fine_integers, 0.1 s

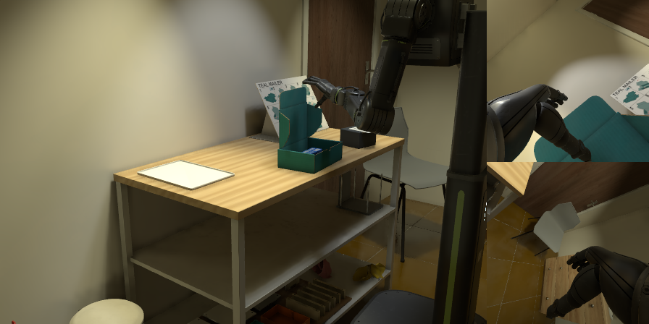R -95 -586 1065, -29 -31 -91, 72 -69 0, 76, tips 12 -5 105, 18 84 106, 3 84 105, -10 84 102, -23 83 88. L 482 -21 1071, 87 -17 -47, -46 10 -88, 81, tips 13 11 103, 18 -89 104, 3 -90 105, -10 -90 102, -24 -87 86. Base. Camera -420 1663 1339, 57 -78 -27, -81 -59 -1
-9518,-58610,106539,26747,11439,-5961,7632,1242,-530,10453,1768,8355,10565,287,8368,10518,-1023,8405,10246,-2297,8343,8819,48242,-2051,107074,-14182,17352,-10370,8060,1270,1086,10304,1771,-8918,10419,330,-8966,10506,-1028,-8960,10206,-2357,-8702,8624,0,0,0

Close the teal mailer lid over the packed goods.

-7553,-59041,106216,26519,11844,-5585,7651,1249,-490,10450,1766,8386,10583,290,8401,10506,-1017,8360,10166,-2300,8299,8865,48238,-2045,107076,-14180,17354,-10364,8060,1275,1101,10289,1764,-8920,10357,337,-9010,10474,-1024,-8976,10202,-2392,-8817,8528,-1,9,0
